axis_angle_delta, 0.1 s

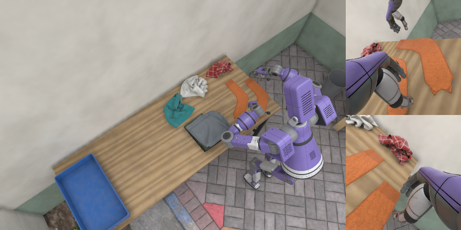R 580 -287 87, 0 0 -100, 99 12 0, 44, tips 15 17 124, 21 77 126, 4 76 125, -13 77 122. L 385 -28 106, -1 0 -100, -78 63 0, 45, tips 15 -17 125, 21 -77 126, 4 -77 125, -12 -77 122. Base. Camera -21 960 1983, 37 -23 -90, -60 -80 -5

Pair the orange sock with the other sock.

right position: 0.8 1.5 -0.9; rotation: 0.00 0.00 -1.00 1.5; gripper: 4.4; thumb: 0.0 0.0 0.0; index: 0.0 0.0 0.0; middle: 0.0 0.0 0.0; ring: 0.0 0.0 0.0
left position: -1.1 -3.9 -1.3; rotation: 0.00 0.00 -1.00 6.0; gripper: 4.4; thumb: 0.0 0.0 0.0; index: 0.0 0.0 0.0; middle: 0.0 0.0 0.0; ring: 0.0 0.0 0.0
base: 0.0 0.0 0.0
